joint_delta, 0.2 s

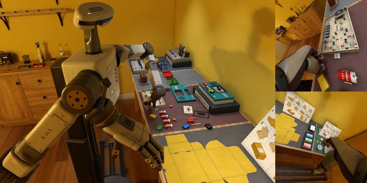R joints -50 71 95 119 93 -98 10, 326 -502 491, 0 0 -100, 100 0 0, 96, tips 15 -12 123, 21 106 124, 4 106 125, -13 107 122, -28 104 102. L joints 68 64 -122 112 -112 85 17, 269 396 37, 0 0 -100, 73 -68 0, 5, tips 16 -36 124, 23 -55 125, 5 -56 125, -10 -40 60, -21 -40 54. Torso joints 819. Base. Camera 408 -871 891, -16 86 -48, 99 16 -5

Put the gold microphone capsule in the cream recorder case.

R500500500501500500500500 L522539493538473521466495t501487495i499507498m500507496r500499497l500500499 B500500500
